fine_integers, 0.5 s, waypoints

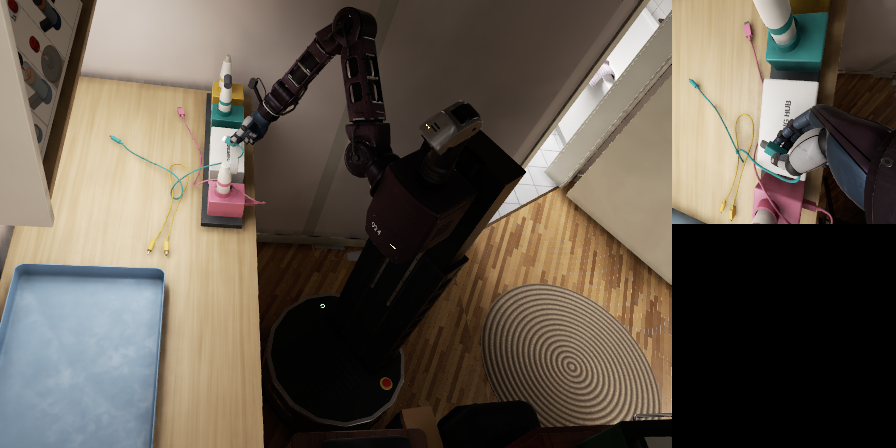R 210 -504 134, 90 13 -42, -34 -41 -85, 6, tips 12 28 104, 20 47 105, 5 46 105, -9 36 47, -18 35 43. Base. Camera 947 383 1290, -54 -34 -77, -74 62 24
21027,-50425,13352,-18940,11165,-10993,576,1193,2839,10400,1977,4718,10502,481,4633,10529,-874,3611,4730,-1831,3489,4317,0,0,0

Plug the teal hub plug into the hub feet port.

14891,-45292,12352,-16683,8420,-9643,0,1459,4833,9607,1820,3734,10144,495,3656,10019,-807,3464,4770,-1772,3396,4302,13,7,-4
